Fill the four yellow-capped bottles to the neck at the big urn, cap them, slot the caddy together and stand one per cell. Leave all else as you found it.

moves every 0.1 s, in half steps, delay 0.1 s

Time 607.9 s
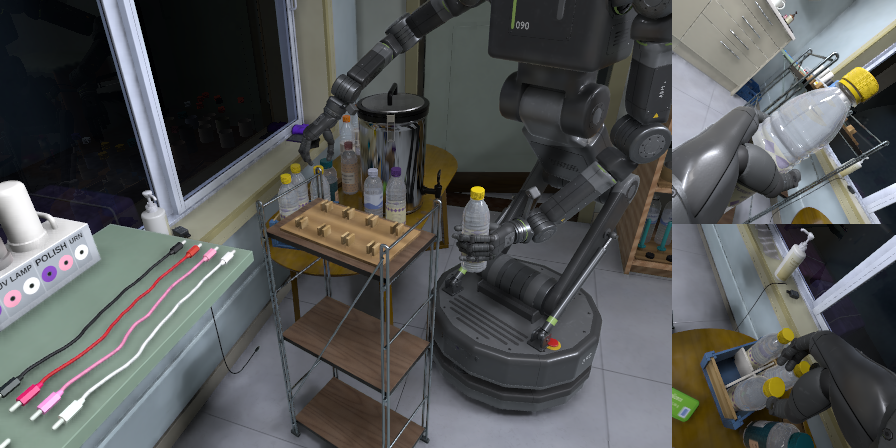C530 R483638592500600503405501468044t515517625i524576626m507576626r490540566l479539559e553560654 L569657507405501530530503595027t516479624i524425628m504449615r488449617l472409608e673604513

R553438438499462498500 L426460548501542497500
R557438433499458498500 L424458549501542497500
R559438432500458500500 L426458548499542498500
R558440431499458498500 L423458547500542500500
R557440432499458498500 L425458547500542500500
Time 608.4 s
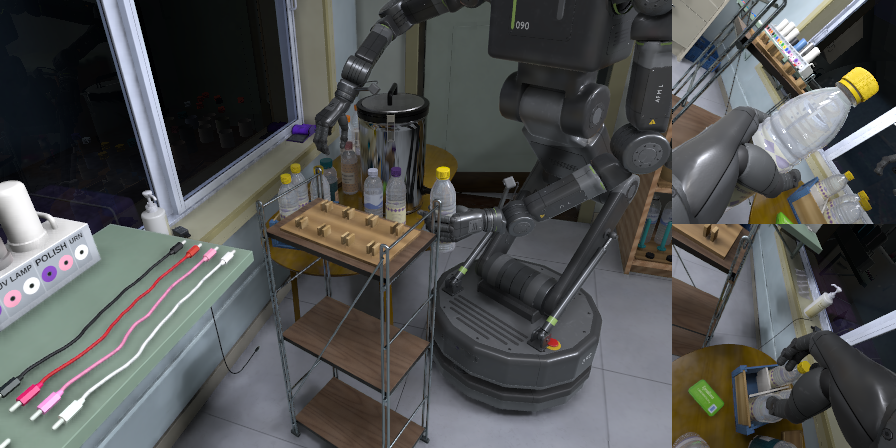C530 R495623578500600502420501440044t515517625i524576626m507576626r490540566l479539559e548548657 L552648521421501561561503579027t516479624i524425628m504449615r488449617l472409608e666605501

R557440433499458498500 L429462545499540498500
R557440433499458498500 L434464542499538498500
R559440432499458498500 L442468535499532498500
R557440433499460498500 L451474528499526498500
R559444432499460498500 L470482516499516498500
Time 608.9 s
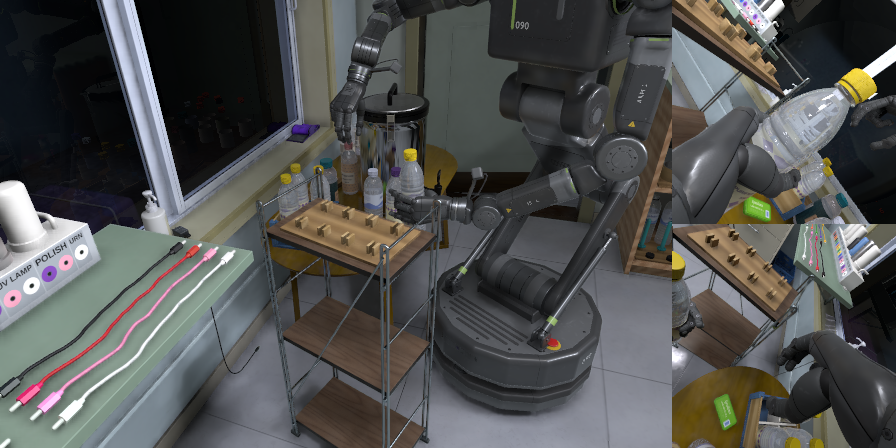C530 R509609562500600502446502416044t515517625i524576626m507576626r490540566l479539559e543544655 L536640533444501583583503556027t515478624i524425628m504449615r488449617l472409608e647603488

R559450432499460498500 Lm500504497r500504498
R561462431497458499500
R559472432497458499500 Lm501505497
R557484433500458500500 Lr501504498
R557492433500458500500 L500498500497500499500
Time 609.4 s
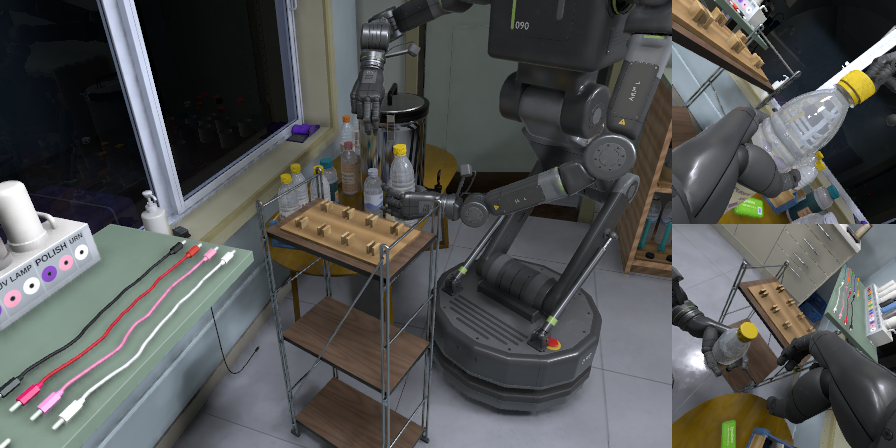C530 R523599545500600501478501403044t515517625i524576626m507576626r490540566l479539559e539556645 L533638535450501587587502550027t515479624i524425628m504449615r488450616l472409608e641602486

R555498437499462498500
R551502443499464498500
R544502450499470498500
R538502460500476500500
R524500473498486501500
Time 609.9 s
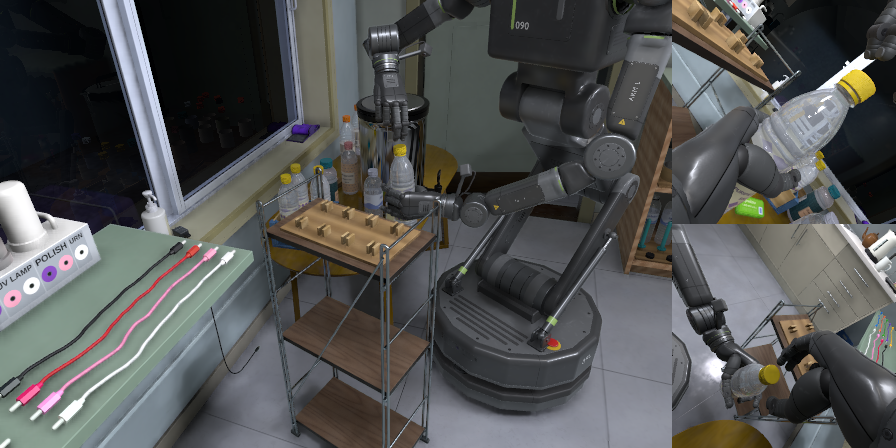C530 R535598531500600501510501400044t515517625i524576626m507576626r490540566l479539559e534568629 L533638535450502587587503550027t515479624i524425628m505450615r488450616l472409608e641602486

R512498489498494501500
L502496499498500501500
hold
R500498500
R497502499 L498496501501500502500
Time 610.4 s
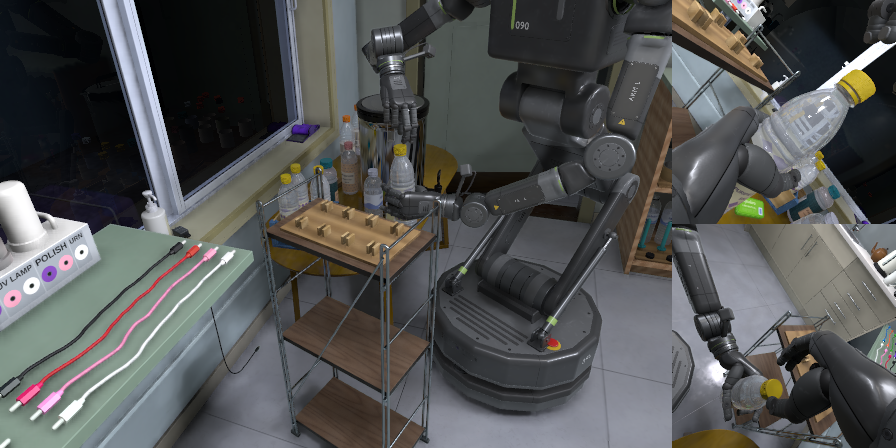C530 R538598528500600500516500401044t515517625i524576626m507576626r490540566l479539559e534570625 L533638535450502587587503550027t515479624i524425628m505450615r488450616l472409608e641602486

R489512501 L495496503503500505500
R486522503 L488496504504500507500
R490530503 L488496504503500510500
R496530502 L491494505502500508500
R500528500 L496496502
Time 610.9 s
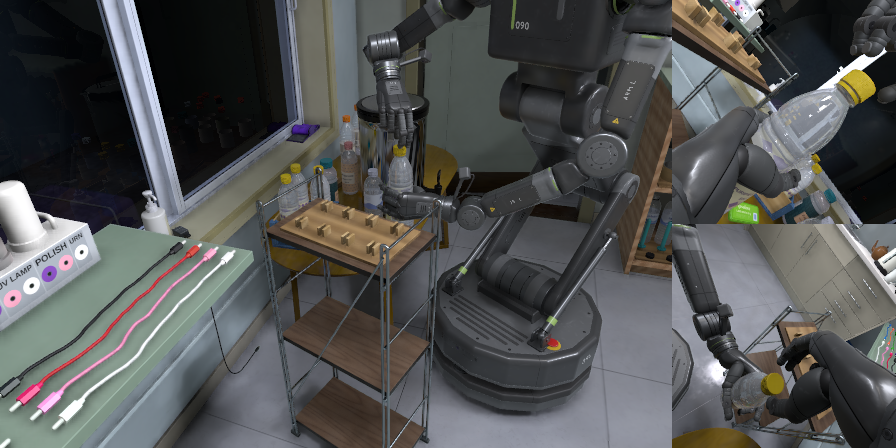C530 R536602528500600500516500401044t515517625i524576626m507576626r490540566l479539559e535570627 L531638536450497587586506550026t515479624i524425628m505450615r488450616l472409608e638601488

R502520499
R504510498
hold
hold
hold
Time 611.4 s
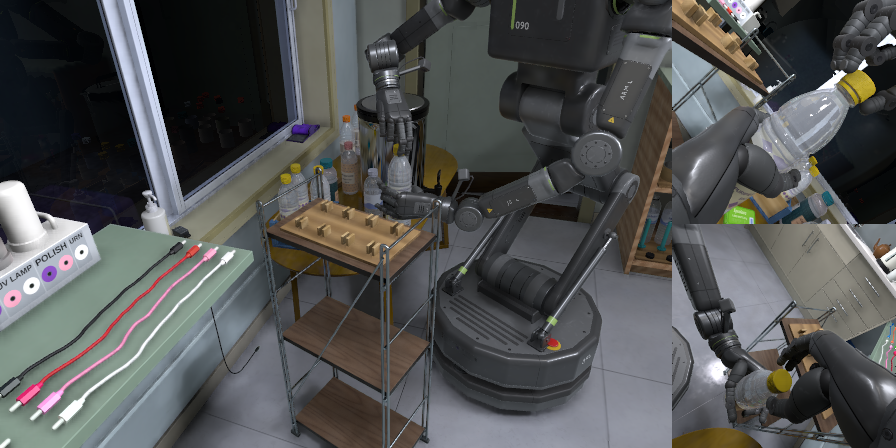C530 R536607528500600500516500401044t515517625i524576626m507576626r490540566l479539559e536571627 L531637536450495587586507550027t515479624i524425628m505450615r488450616l472409608e636601489

hold
R503498501
L504498498
hold
L502498499
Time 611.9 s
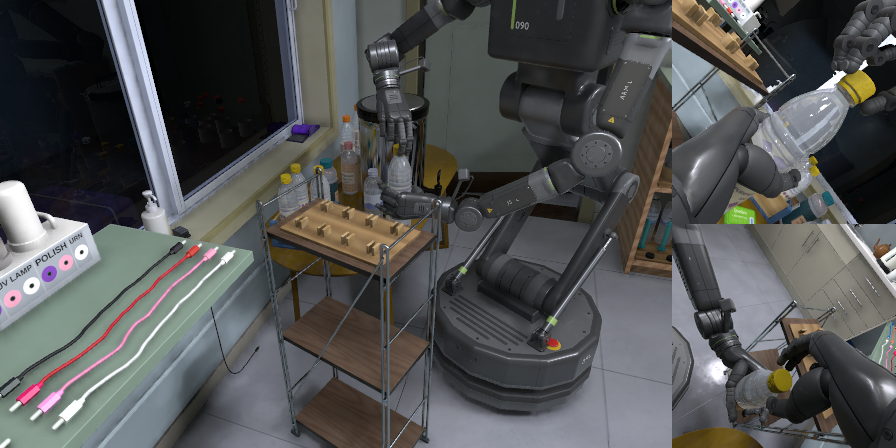C530 R536607528500600500516500401044t515517625i524576626m507576626r490540566l479539559e536571628 L531637536450495587586507550027t515479624i524425628m505450615r488450616l472409608e636601489

hold
hold
Rt500503500i500497500m500497500
Rt500508500i500492500m500491500
Rt500512500i500488500m500487500
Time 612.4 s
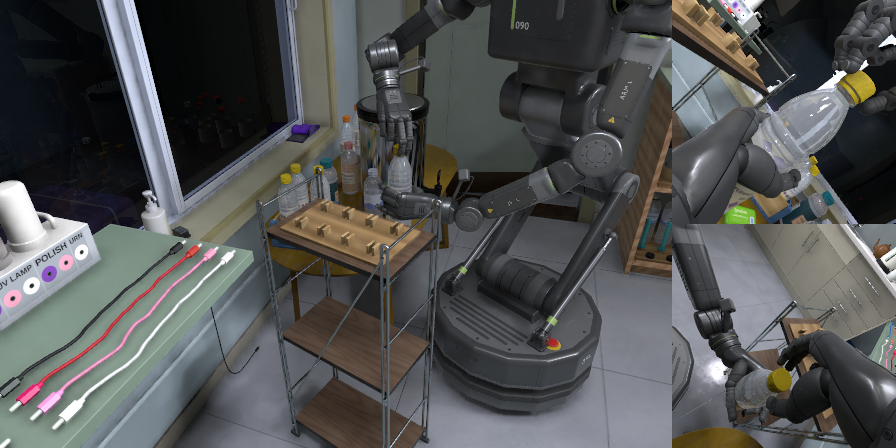C530 R536607528500600500516500401044t515517625i524576626m507576626r490540566l479539559e536571628 L531638536450495587586507550027t515479624i524425628m505450615r488450616l472409608e636601489

Rt500512500i500487500m500487500
Rt500511500i500494500m500499499
Rt500506498i499498499m499496498
Rt501519493i498492497m499490495r500500497l500500498
Rt503529488i497484494m499482493
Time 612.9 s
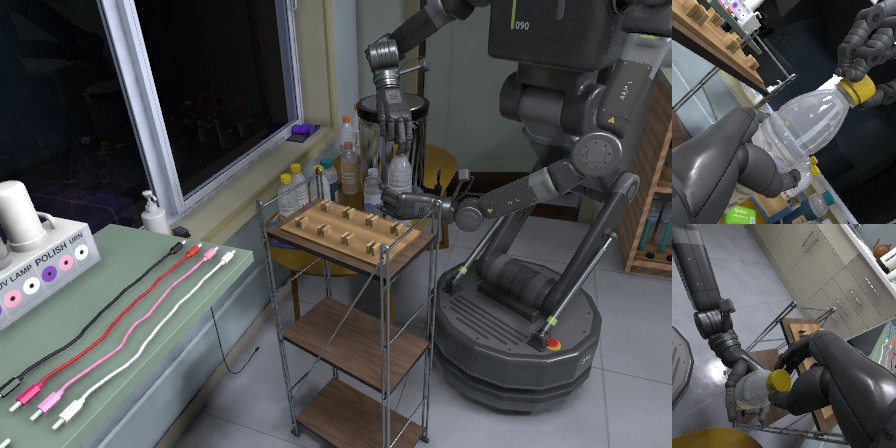C530 R536607528500600500516500401025t515527626i524566626m507568626r490540566l479539559e536571628 L531638536450495587586507550026t515479624i524425628m505450615r488450616l473409608e636601490

Rt504533486i498483494m499482492r500500497l501500497
Ri498482494m499481492r500500497
Rt503533487r500500497l501501498 L502498499500502500500
Rt503532487r500500497l500500498
Rr500500497l500500498
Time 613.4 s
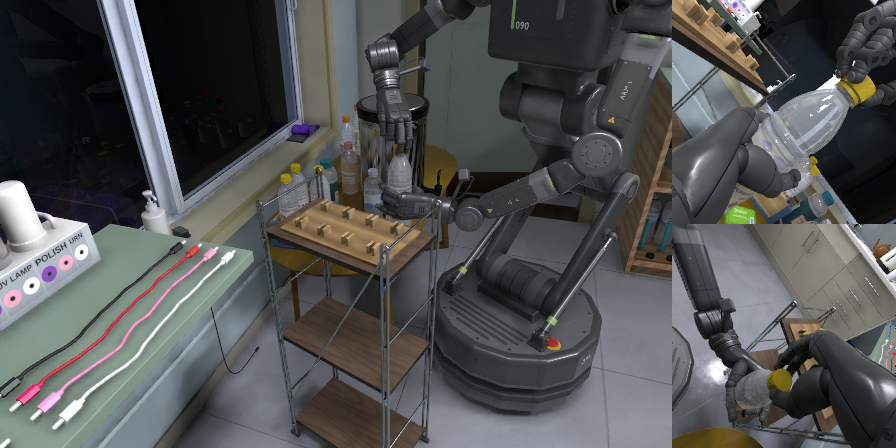C530 R536607528500600500516500401022t516528624i525565625m505566626r490540562l479539556e536571628 L531637536450495587586507550026t515479624i524425628m505450615r488451616l473409608e636601489

hold
Rr500501497l500501498 L501498497t500495500i500501500m500502499r500502499
Lt500499500i500501500m500501500r500501500
Lt500501500i500499500m500499500r500499500l500499500
Ri496483494r500501499l500501499 Lt500501500i500498500m500498500r500498500l501501500
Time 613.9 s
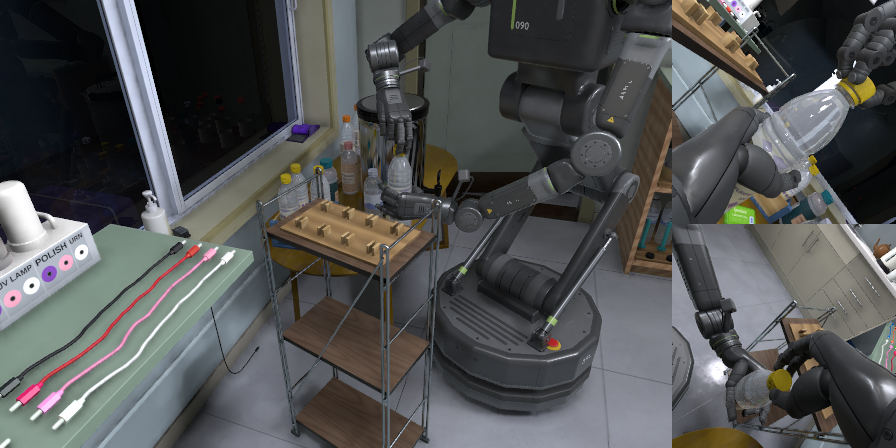C530 R536607528500600500516500401022t515528624i525564625m505565626r490541558l479541552e536571628 L531638536451495587587507549028t515480625i524425628m505450616r488450616l472409608e636601489

Lt500501500i500497500m500498500r500498500l500498499
Li500497500m500497500r500497500l500497499
Rr499501499 Lt500506500i499493498m500486505r499486503l500493497
Lt501512500i498490497m500476508r499471505l500492496
L502500499500498500500t501518499i498486496m499473507r500471503l501491495
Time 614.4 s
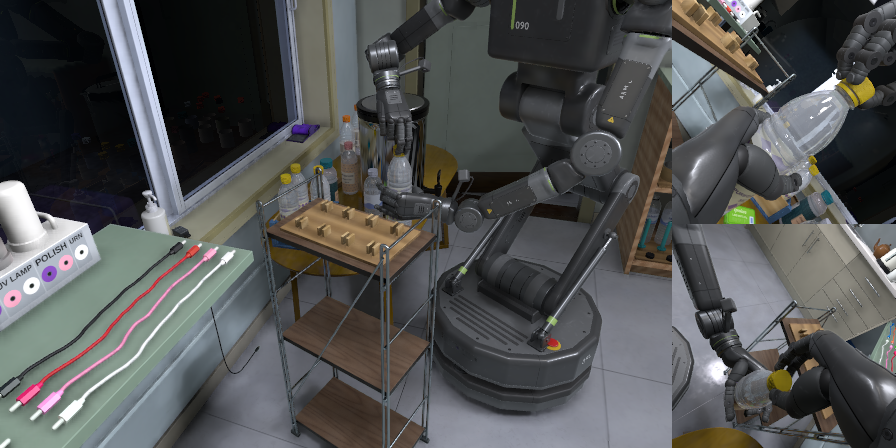C530 R536607528500600500516500401022t515528624i524565625m505565626r490542557l478542551e536571628 L531637536451495587587507549039t515485625i524419627m505443617r488444617l472403606e636601489

Lt500521498i498488499m499476504r500480502l500492496
Lt500516499i499489501m499477502r500478501
L502498499t500511499i499489501m499480501r500480501
Rt502533486r500501499l500500499 Lt500504500
Lt500499500r500494499
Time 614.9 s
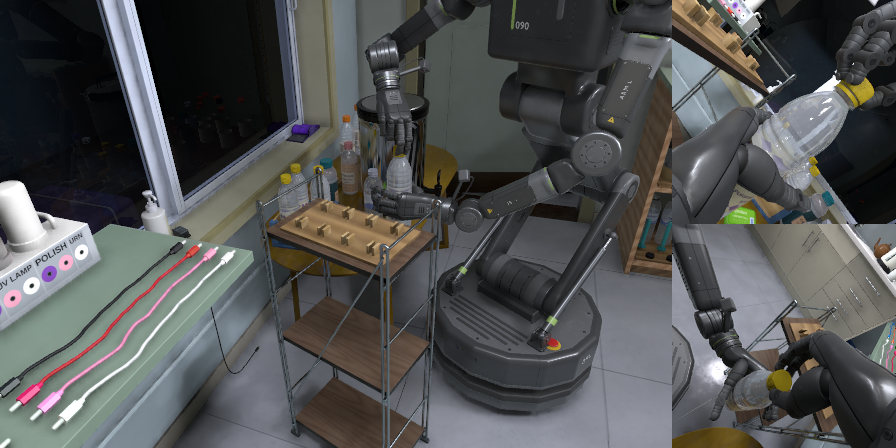C530 R536607529500600500516500401022t515528624i524565625m505565626r490542556l478542551e536571628 L531638536450495587586507550095t515511623i522399625m504403626r487402622l472396602e636601490

hold
Lr500499500
Lm500499500
hold
hold
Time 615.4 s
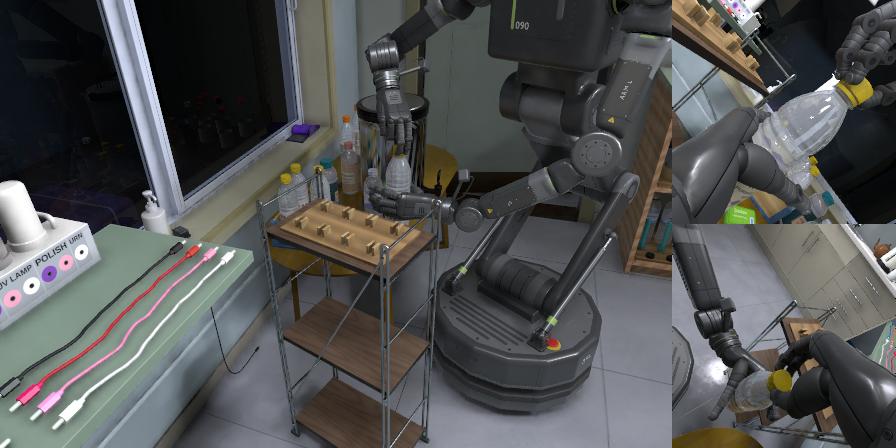C530 R536607528500600500516500401022t514528624i524565625m505565626r490543555l478542550e536571628 L531638536450495587586507550096t515511623i521396625m504397626r487396621l472395602e636601489

L503498496
Lt499499500
L503498496
hold
L504498498t500499500
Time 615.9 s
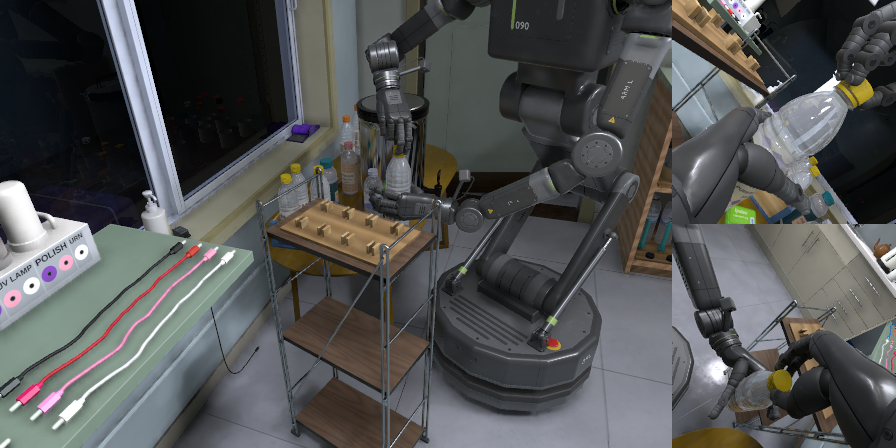C530 R536607528500600500516500401022t514528624i524565625m505565626r490543555l478542550e536571628 L531638536450495587586507550096t515510623i521396625m504396626r487396622l472395602e636601489

Lt500500499
L503498496t500502499
L503498494t500503498i500501500
L507498487t500503499
L514500479t500500501
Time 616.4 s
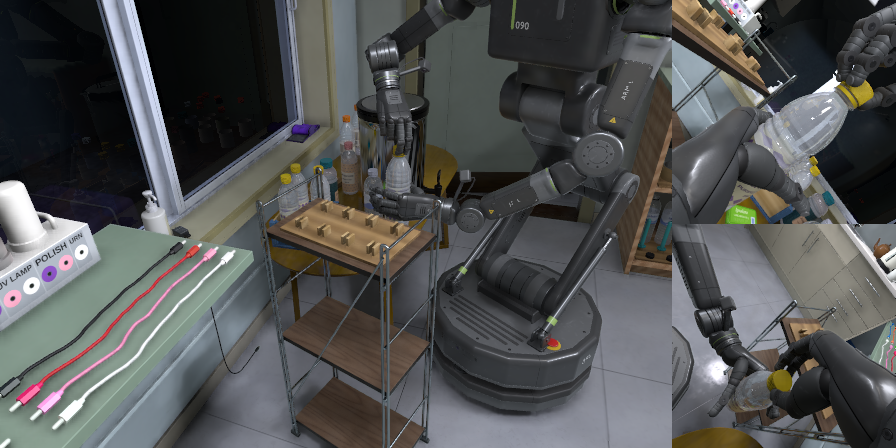C530 R536607528500600500516500401022t515528624i524565625m505565626r490543555l478542550e536571628 L531638535450495587586507550096t514512622i521396625m504396626r487396622l472395602e637601489

L521500466t501498502
L529502453t501497502
Rt502532487i497482493m501482492 L535502443
R499494503 L540502438
R495494507 L544502443
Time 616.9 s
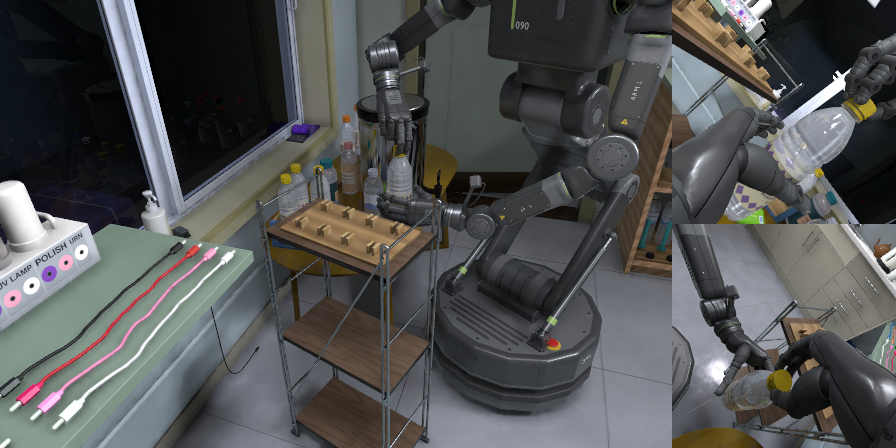C530 R536607528500600500516500401022t514528624i524565625m505565626r490543555l478542550e536571628 L536638526450495587586507550096t515510623i521397625m504396626r487396622l472395602e642601482

R486494521 L548502454
R475496534 L554500469l500501501
R460496548500502500500 L555500480l500502501
R446496560500506500500t505533487i498483494 L558500490
R434498567500510500500 L554500494
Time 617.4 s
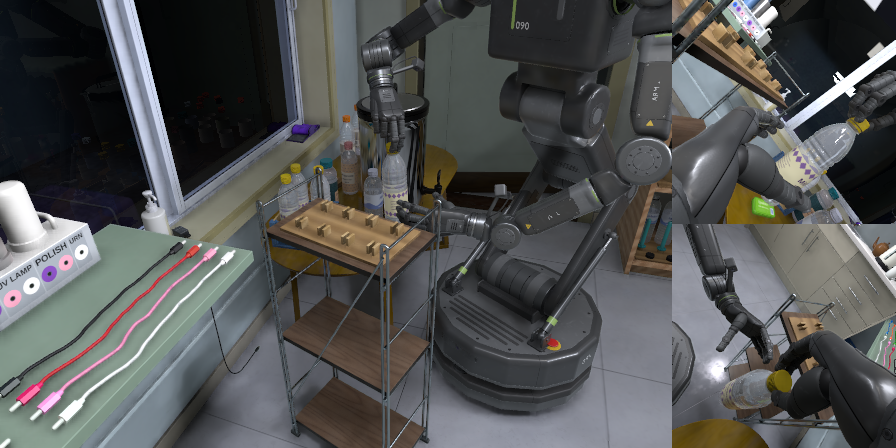C530 R531607535500600500515500401022t512528624i523564625m506566626r490543555l478542550e537566634 L548639516450495587586507550096t515510624i521397625m504396626r487396622l472397603e653600474

R422498571500512500500 L546500498
R417500574502514499500 L533498498
R412500574502516499500t506533487 L518498500
R411502572500518500500 L505498497
R409506568500518500500
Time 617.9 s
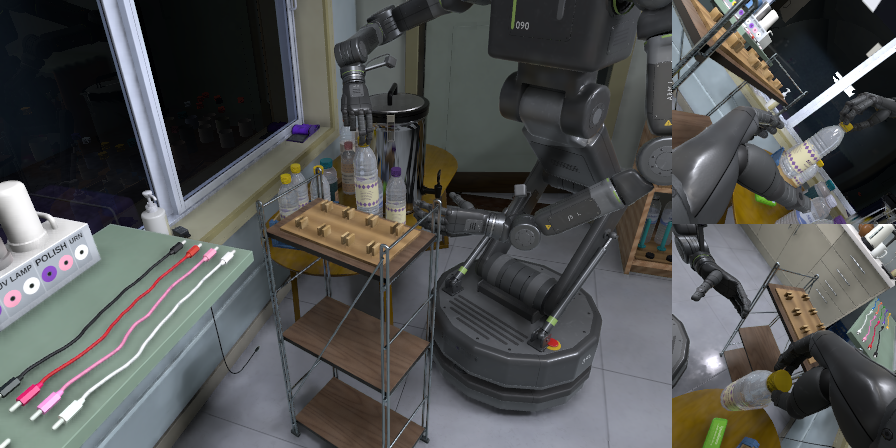C530 R513608553501600500505500400022t512528624i524564625m507566626r490543555l478542550e539552647 L558639516450495587586507550096t515510624i521397625m504396626r487396622l472397603e661599472

R409514564501518502500
R407522560501518502500
R407528556501518502500t506533487
R413530549502518499500
R420528542502514499500
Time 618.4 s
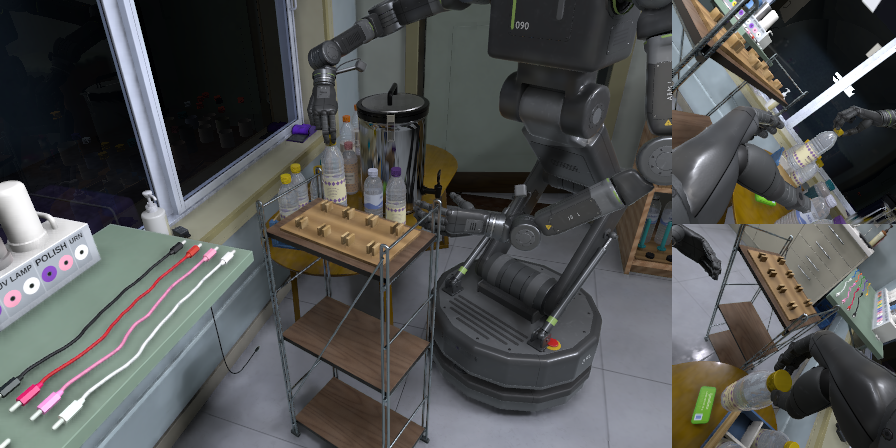C530 R490613569500600500490500401022t513528624i524564625m507566626r490543555l478542550e540549649 L558639516450495587586507550096t515510624i521397625m504396626r487396622l472397603e661599472

R432526534500510500500
R446522526501506502500
R462516518501504502500
R477508512t506533486i497482493
hold
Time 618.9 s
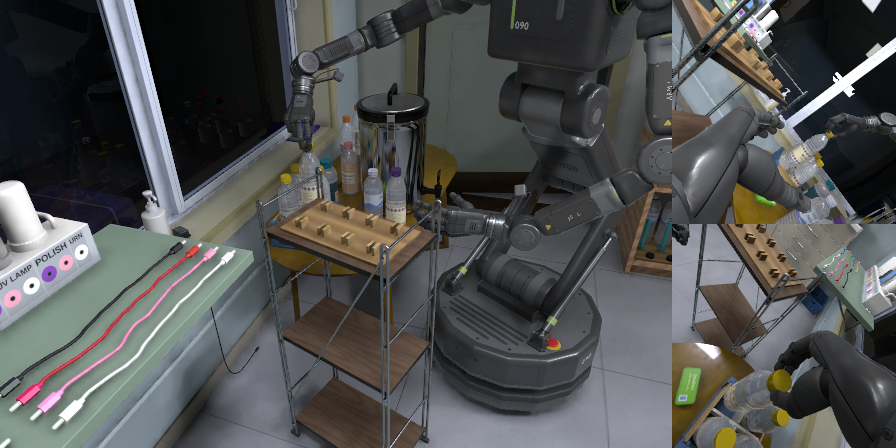C530 R475620577501600500482500402022t514528624i524564625m507566626r490543555l478542550e538556644 L557639515450495587586507550096t515510624i521397625m504396626r487396622l472397603e661599472

R498496501
hold
hold
hold
hold
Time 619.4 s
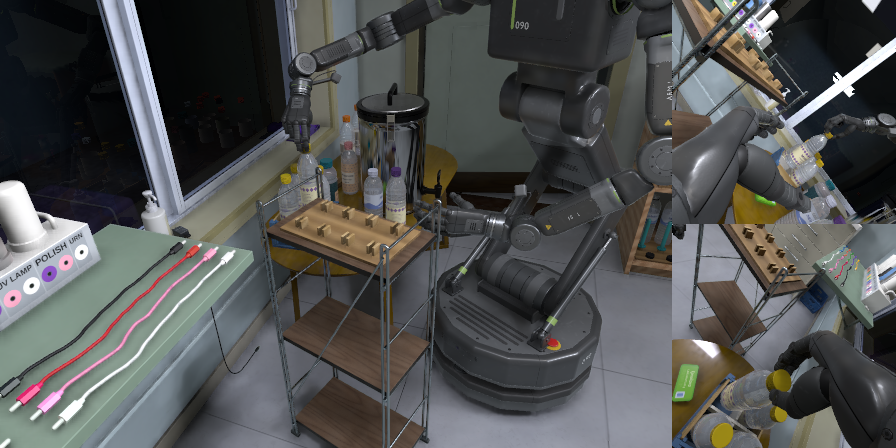C530 R473621578501600500482500402022t515528624i524564625m507565626r490543555l478542550e538557643 L558639515450495587586507550096t515510624i521397625m504396626r487396622l472397603e661599472

R501490497
hold
hold
hold
R502500499
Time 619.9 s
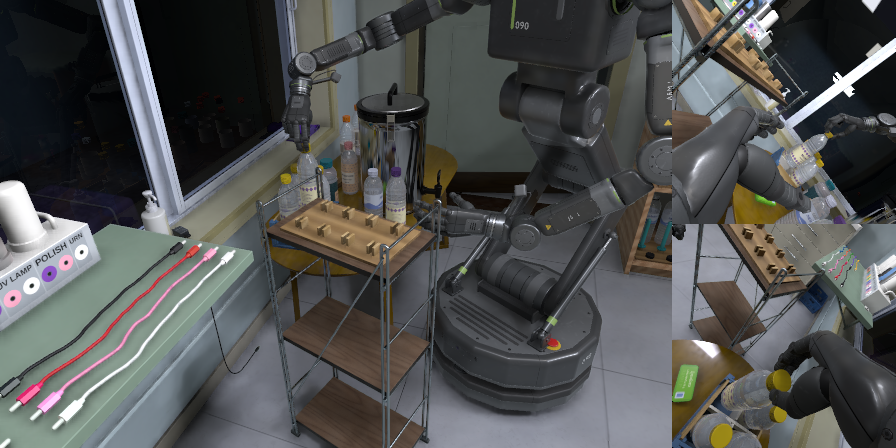C530 R473621578501600500482500402022t515528624i524564625m507565626r490543555l478542550e538557643 L557639515450495587586507550096t515510624i521397625m504396626r487396622l472397603e661599472

R502508499501500502500
R504516498
R504518498501500502500
R504516498501500502500
R502514499
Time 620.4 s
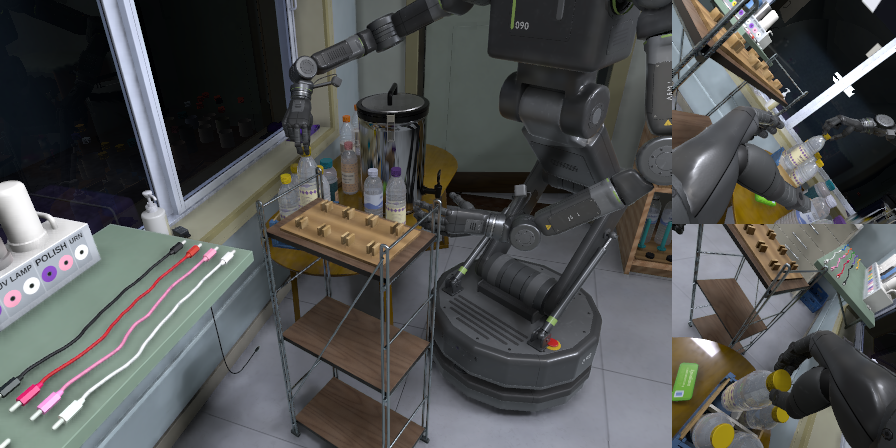C530 R473624578500600500482500402022t515528624i524564625m507565626r490543555l478542550e538559642 L557639515450495587586507550096t515510624i521397625m504396626r487396622l472397603e661599472

R502512499
R502510499
hold
hold
hold
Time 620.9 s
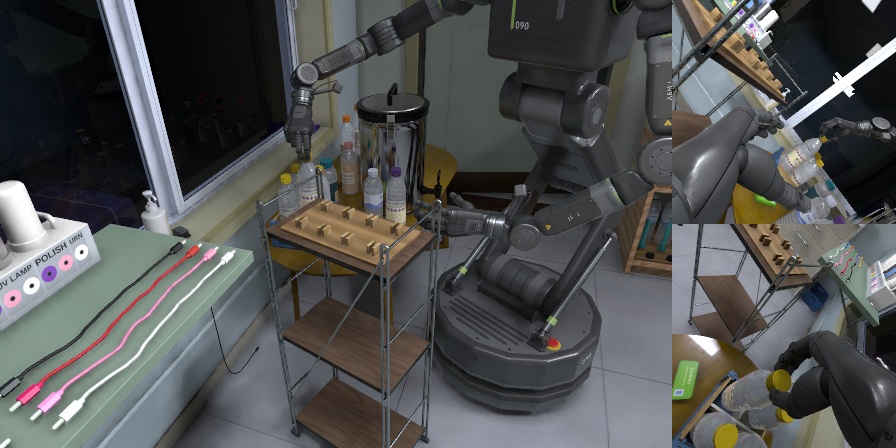C530 R473628578499600501482501402022t515528624i524564625m507565626r490543555l478542550e538561641 L557639515450495587586507550096t515510624i521397625m504396626r487396622l472397603e661599472

R502508499
R502524499
R502540499
R499546498
R499548498
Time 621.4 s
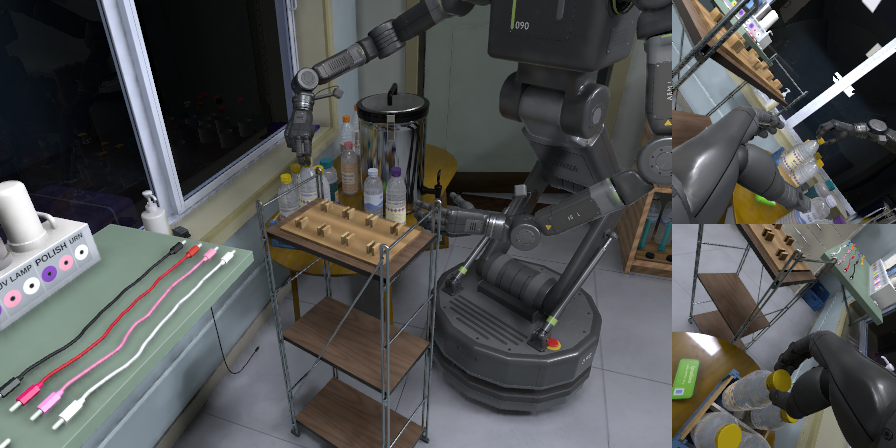C530 R474633578499600501481501402022t515528624i524564625m507565626r490543555l478542550e539563640 L558639515450495587586507550096t515510624i521397625m504396626r487396622l472397603e661599472

R501546497
R501538497
R502530499
R502520499
R502514499
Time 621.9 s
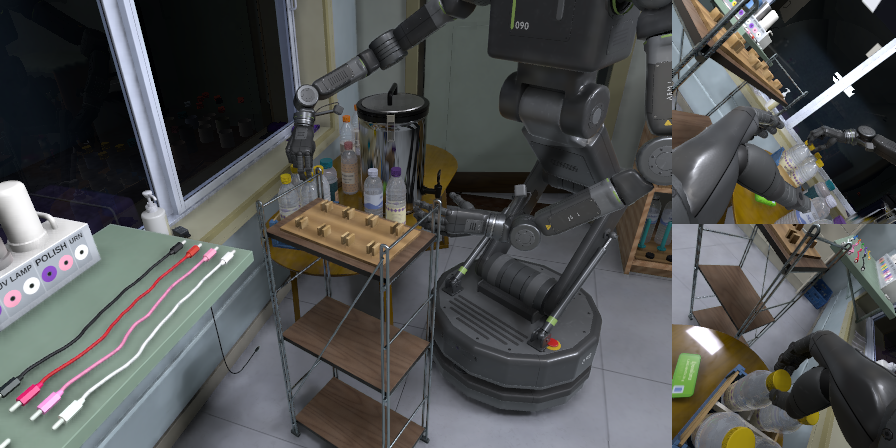C530 R473645578499600501482501402022t515528624i524564625m507565626r490543555l478542550e539570634 L557639515450495587586507550096t515510624i521397625m504396626r487396622l472397603e661599472

R501510497
R501508497
R500502500
hold
hold
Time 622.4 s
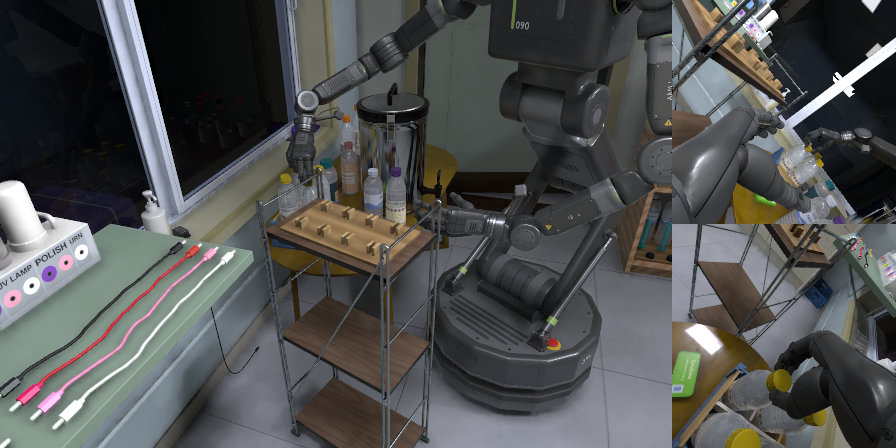C530 R473648578499600501481500402022t515527624i524564625m507565626r490543555l478542550e540571632 L558639515450495587586507550096t515510624i521397625m504396626r487396622l472397603e661599472

hold
Rt504526491i497486495m499487494
Rt501509498i499495499m500495499
Rt500499500i500501500m500501500
Rt500499500m500502500
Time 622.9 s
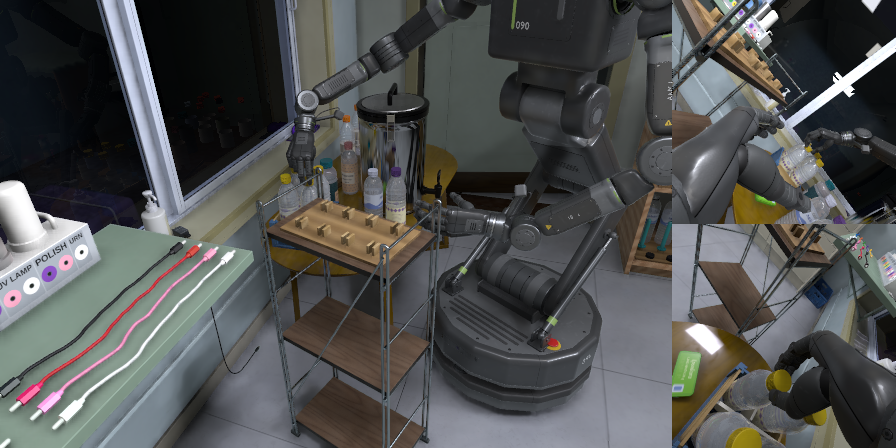C530 R473648578499600501481500402023t516527624i524564625m506565626r490543555l478542550e540571632 L558639516450495587586507550096t515510624i521397625m504396626r487396622l472397603e661600472

Rt500499500i500502500m500502500
Rt500499500i500502500m500502500
Rt500496500i500506500m500505500r500499501l500499501
Rt499490499i500512499m500510499r500499502l501497503
Rt499487500i500516500m500514500r500500505l500499504
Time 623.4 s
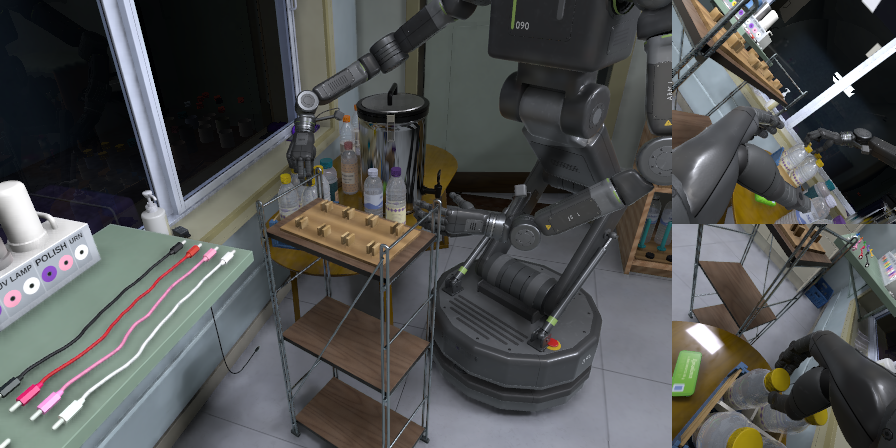C530 R473648578499600501481501402031t516523625i524569625m506569626r490543556l478541551e540572632 L558639516450495587586507550096t515510624i521397625m504396626r487396622l472397603e661600472

Rt500487500i500513500m500513500r500499504l501499503
Rt500492500r500498507l501500505
Rr500499505
Rt500499500r500499504l501500504
Rr500500502l500500502
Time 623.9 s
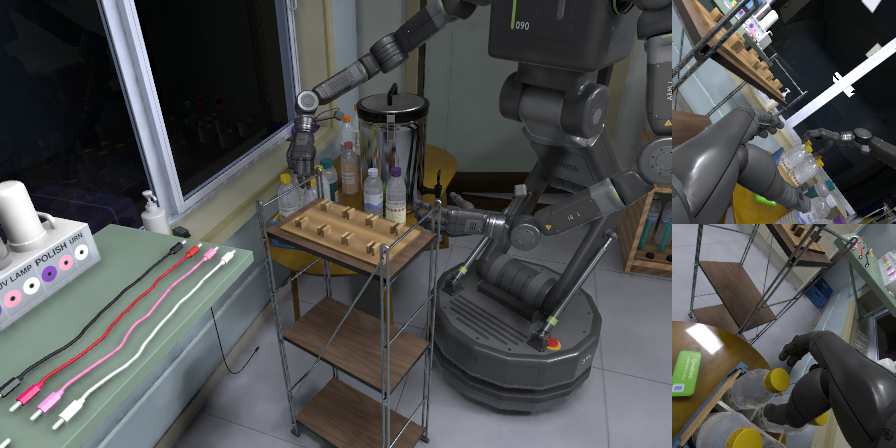C530 R473648578499600501481501402062t515508624i524585625m506585626r490540563l479539557e540572632 L558639515450495587586507550096t515510624i521397625m504396626r487396622l472397603e661599472

hold
R502494499
R502486499
R502476499
R501466497
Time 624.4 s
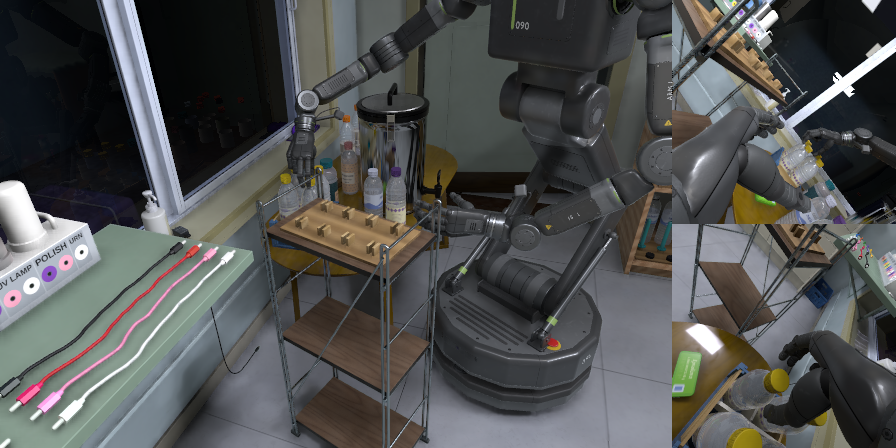C530 R473648578499600501482501402063t515508624i524585625m506585626r490540566l478539559e540571633 L558639515450495587586507550096t515510624i521397625m504396626r487396622l472397603e661599472

R508452489
R516442483
R527432470
R538428457e497458533
R551426442
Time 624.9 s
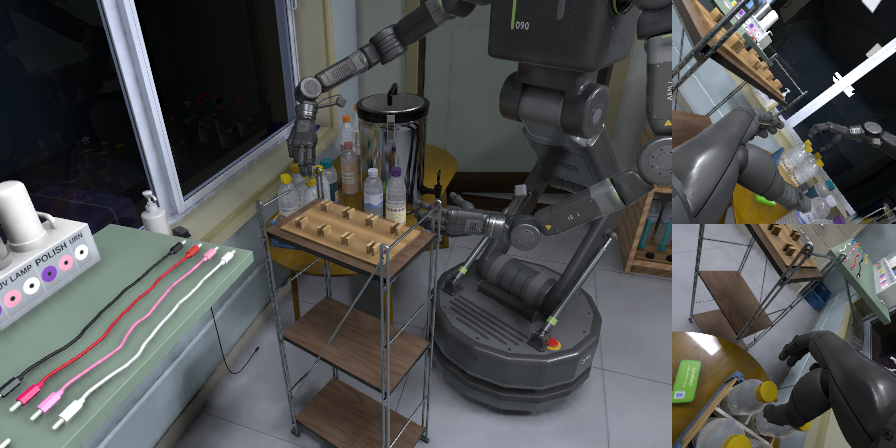C530 R476636575499600501481501402063t515508624i524585625m506585626r490540566l478539559e540566639 L558639515450495587586507550096t515510624i521397625m504396626r487396622l472397603e661599472

R558426435
R559430432
R557434436
R550444444
R539454454
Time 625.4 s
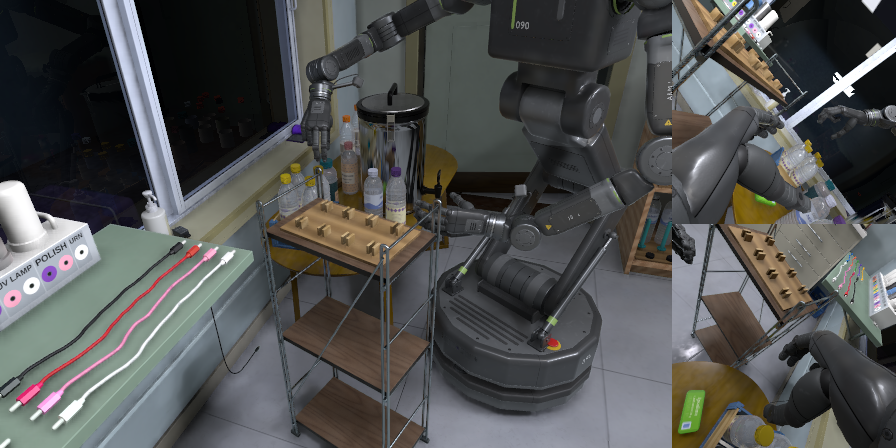C530 R489619560499600501482501402063t515508624i524585625m506585626r490540566l478539559e538558643 L558639515450495587586507550096t515510624i521397625m504396626r487396622l472397603e661599472

R522474473
R510488488
hold
hold
hold
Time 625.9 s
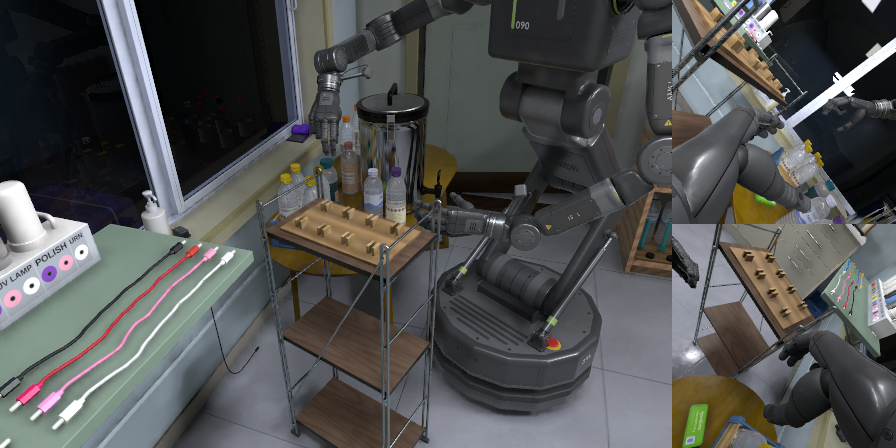C530 R494613554499600501481501402063t515508624i524585625m506585626r490540566l478539559e537557643 L558639516450495587586507550096t515510624i521397625m504396626r487396622l472397603e661599472

hold
hold
R499502498
hold
R501502497
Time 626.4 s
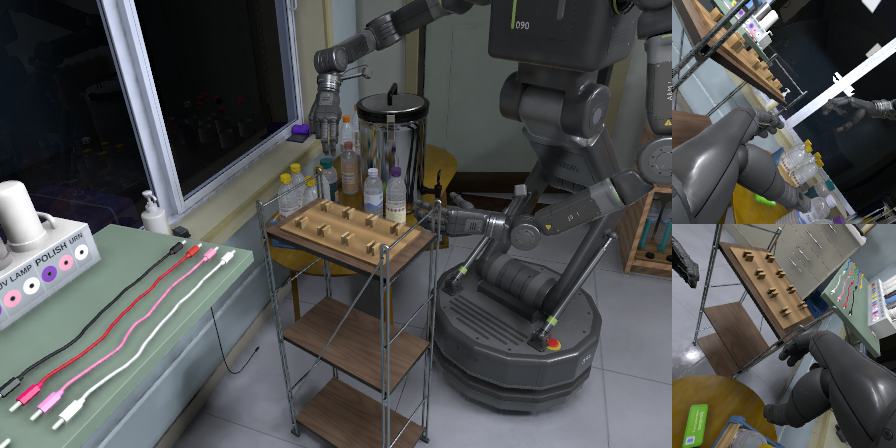C530 R494613554499600501482501402063t515508624i524585625m506585626r490540566l478539559e537557643 L558639516450495587586507550096t515510624i521397625m504396626r487396622l472397603e661599472

hold
hold
hold
hold
hold
